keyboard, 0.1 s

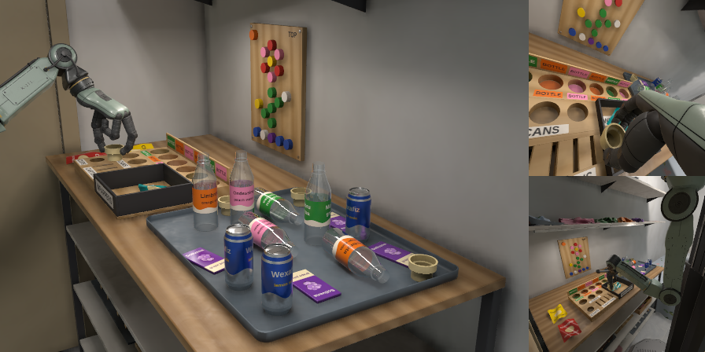R -408 399 1498, -2 100 -2, 98 2 -18, 44, tips 20 24 148, 30 87 150, 8 86 150, -13 52 67. Base. Camera 523, 0 31 95, 100 0 0

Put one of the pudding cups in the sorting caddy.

> a12 f2 w20 q1 x15
